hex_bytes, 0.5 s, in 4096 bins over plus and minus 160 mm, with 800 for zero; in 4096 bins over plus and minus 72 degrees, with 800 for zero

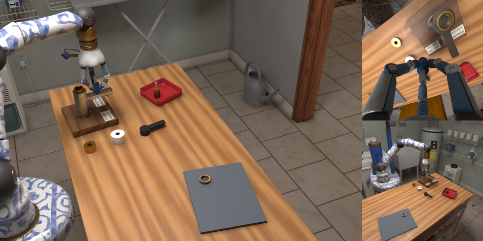R -329 809 1293, 0 100 -1, 61 1 79, 18, tips 0 -16 146, 15 9 146, -14 9 146. Base. Camera 1847, -2 60 80, 100 3 0

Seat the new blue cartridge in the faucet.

C0281581A8017F96E1FA7800800800800800800800800800800800800
